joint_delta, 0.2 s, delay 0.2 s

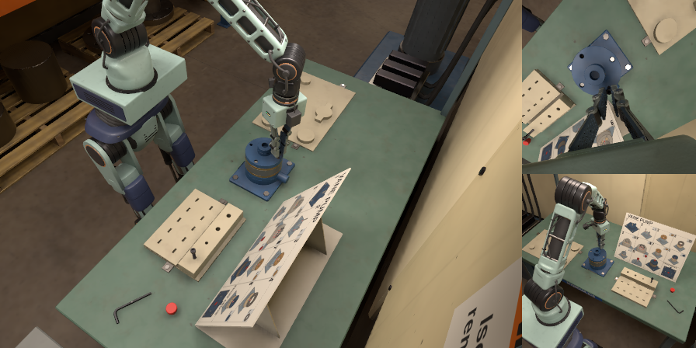R joints 12 32 22 104 -15 47 -138, 512 44 141, 0 0 -100, 42 91 0, 12. Torso joints 439. Base. Camera 809 -616 924, -29 55 -78, 86 51 4

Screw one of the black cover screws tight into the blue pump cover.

R496514495504492482506489 B500500500
